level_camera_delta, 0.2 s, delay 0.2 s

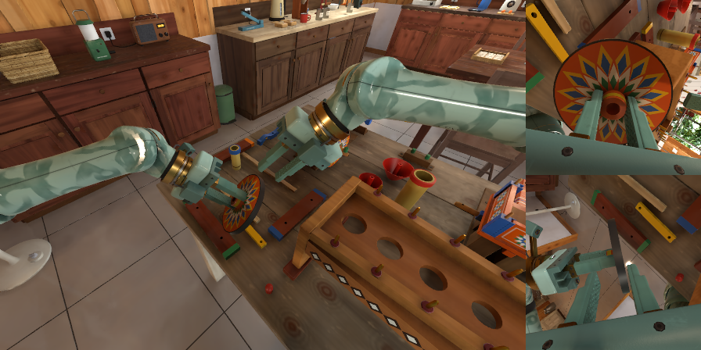R 19 289 303, -64 77 2, 77 64 0, 34. L -59 367 291, 76 65 -2, 65 -76 -1, 27. Base. Head 0 45. Camera 545, 0 71 71, 100 0 0

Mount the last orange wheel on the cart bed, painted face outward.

R486532500499501502500 L500500500500500500473
